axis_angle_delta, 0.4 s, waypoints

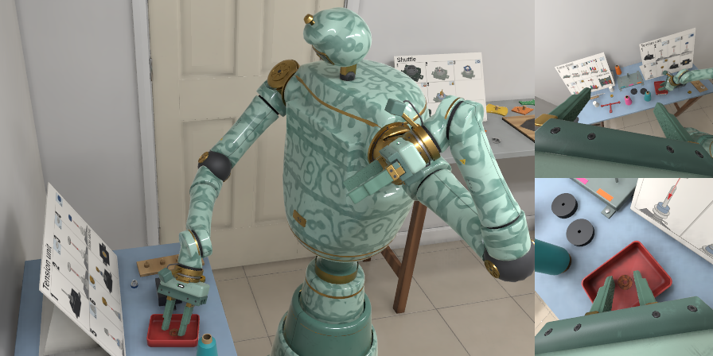R 533 61 23, 42 31 -85, 60 -80 1, 34. L 321 393 539, 77 -26 -58, -53 -77 -36, 110. Base. Camera 923 1074 1075, -46 -73 -50, -86 50 5

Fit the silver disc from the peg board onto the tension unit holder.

right position: 0.0 0.0 2.1; rotation: 0.15 0.20 -0.97 0.3; gripper: 3.1
left position: 0.0 0.0 0.0
